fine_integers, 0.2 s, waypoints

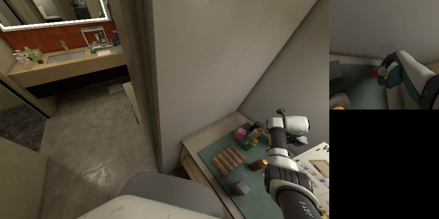R 495 -621 100, -1 0 -100, 18 -98 0, 37, tips 15 19 124, 23 72 125, 6 71 125, -11 43 57, -22 41 52. Base. Camera 70 9 719, 65 13 -75, 20 -98 0
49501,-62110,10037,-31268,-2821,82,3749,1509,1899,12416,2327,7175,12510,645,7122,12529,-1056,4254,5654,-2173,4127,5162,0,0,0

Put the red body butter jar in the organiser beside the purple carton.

49184,-58623,14322,-31264,-1586,245,2275,1512,2892,12312,2277,6805,12437,645,6620,12428,-1077,4280,5614,-2172,4226,5062,9,7,3
